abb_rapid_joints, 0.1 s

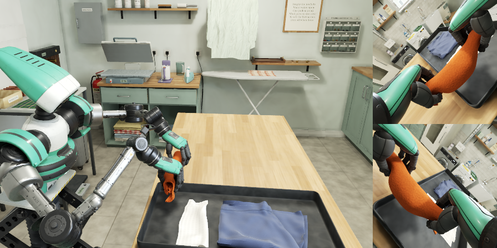R joints 65 33 -42 110 44 -89 33, 556 -83 265, 8 4 -100, 94 32 9, 17, tips 15 18 125, 21 50 126, 4 49 127, -13 48 122, -28 49 110. L joints 85 43 -66 111 55 -77 46, 551 74 266, 8 -4 -100, -95 31 -9, 24, tips 15 -25 125, 21 -64 125, 4 -64 125, -13 -60 122, -27 -60 109. Torso joints 220. Base. Camera 715 -1030 879, -11 92 -37, 99 12 0
T_ROB_R: MoveAbsJ [65.0,32.9,-42.2,110.1,44.0,-88.6,33.2], vmax, fine, tool0;
T_ROB_R: g_MoveTo 16.6;
T_ROB_R: Set_thumb [14.7,18.0,124.8];
T_ROB_R: Set_index [21.3,50.1,125.6];
T_ROB_R: Set_middle [4.0,49.2,126.9];
T_ROB_R: Set_ring [-13.1,47.9,122.2];
T_ROB_R: Set_little [-27.6,48.7,109.6];
T_ROB_L: MoveAbsJ [84.5,43.5,-65.9,111.3,55.3,-76.6,46.3], vmax, fine, tool0;
T_ROB_L: g_MoveTo 24.3;
T_ROB_L: Set_thumb [15.3,-24.7,124.7];
T_ROB_L: Set_index [21.5,-64.1,125.2];
T_ROB_L: Set_middle [3.9,-63.9,125.4];
T_ROB_L: Set_ring [-12.7,-59.6,122.3];
T_ROB_L: Set_little [-27.4,-60.4,109.3];
Set_torso [219.8];
Set_base [0.0,0.0,0.0];

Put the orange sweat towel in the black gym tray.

T_ROB_R: MoveAbsJ [65.0,32.9,-42.2,110.3,44.0,-88.7,33.2], vmax, fine, tool0;
T_ROB_R: g_MoveTo 2.1;
T_ROB_R: Set_thumb [14.6,24.9,124.1];
T_ROB_R: Set_index [21.2,46.3,123.9];
T_ROB_R: Set_middle [3.7,46.8,124.9];
T_ROB_R: Set_ring [-13.0,47.3,122.0];
T_ROB_L: MoveAbsJ [84.5,43.7,-65.8,111.5,55.4,-76.6,46.4], vmax, fine, tool0;
T_ROB_L: g_MoveTo 9.4;
T_ROB_L: Set_thumb [14.7,-28.1,124.1];
T_ROB_L: Set_index [21.4,-62.7,124.8];
T_ROB_L: Set_middle [3.9,-63.6,125.3];
T_ROB_L: Set_ring [-12.5,-57.8,121.8];
Set_base [-0.6,-40.8,0.0];
